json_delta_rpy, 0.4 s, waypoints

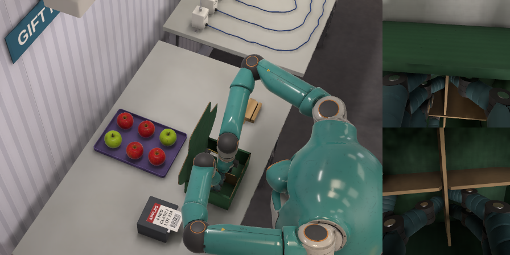R 332 -139 47, -2 -9 -100, -18 -98 9, 1, tips 0 -10 145, 12 7 147, -12 8 147. L 371 -76 56, -11 -25 -96, 98 -19 -6, 1, tips 0 11 145, 12 -7 147, -12 -7 147. Base. Camera 261 933 1763, 11 -59 -80, -97 -24 4

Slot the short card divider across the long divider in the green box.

{"right": {"position": {"x": 0.3, "y": 0.5, "z": -0.6}, "rotation": {"roll": -0.4, "pitch": 0.1, "yaw": -0.1}, "grip": 0.17, "thumb": {"thumb_x": 0.0, "thumb_y": -11.8, "thumb_z": 0.3}, "index": {"index_x": 0.0, "index_y": 10.0, "index_z": -0.1}, "middle": {"middle_x": 0.0, "middle_y": 9.4, "middle_z": -0.1}}, "left": {"position": {"x": -0.4, "y": -1.2, "z": -0.4}, "rotation": {"roll": 0.1, "pitch": 0.1, "yaw": 0.1}, "grip": 0.15, "thumb": {"thumb_x": 0.0, "thumb_y": 7.8, "thumb_z": 0.0}, "index": {"index_x": 0.0, "index_y": -9.5, "index_z": -0.1}, "middle": {"middle_x": 0.0, "middle_y": -13.7, "middle_z": -0.5}}, "base": {"forward": 0.0, "left": -0.1, "turn_left": 0.0}}
